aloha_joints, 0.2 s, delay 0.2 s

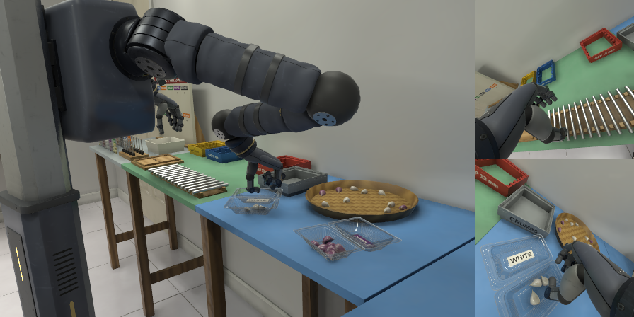R joints 52 61 -95 140 13 -94 112, 358 -236 47, 0 0 -100, 89 -45 0, 17, tips 17 24 107, 17 69 107, 7 44 71, -9 41 62, -21 40 56. L joints 80 69 -88 142 46 -78 78, 420 220 185, 0 0 -100, -100 0 0, 60, tips 15 -10 124, 21 -84 125, 4 -84 125, -12 -85 122, -27 -87 109. Torso joints 698. Camera -387 -807 352, 73 65 -22, 66 -75 -5
[1.391, 1.200, -1.542, 2.472, 0.794, -1.366, 1.355, 0.62, 0.015, -0.010, 0.124, 0.021, -0.084, 0.125, 0.004, -0.084, 0.125, -0.012, -0.085, 0.122, -0.027, -0.087, 0.109, 0.902, 1.058, -1.666, 2.438, 0.228, -1.648, 1.956, 0.18, 0.017, 0.024, 0.107, 0.017, 0.069, 0.107, 0.007, 0.044, 0.071, -0.009, 0.041, 0.062, -0.021, 0.040, 0.056, 0.698]

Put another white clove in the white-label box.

[1.392, 1.200, -1.542, 2.472, 0.796, -1.366, 1.354, 0.62, 0.015, -0.009, 0.124, 0.021, -0.085, 0.125, 0.004, -0.084, 0.125, -0.012, -0.085, 0.122, -0.027, -0.087, 0.109, 1.035, 1.201, -1.632, 2.316, 0.359, -1.238, 1.569, 0.19, 0.017, 0.024, 0.107, 0.017, 0.070, 0.107, 0.007, 0.043, 0.073, -0.009, 0.040, 0.066, -0.021, 0.039, 0.059, 0.697]
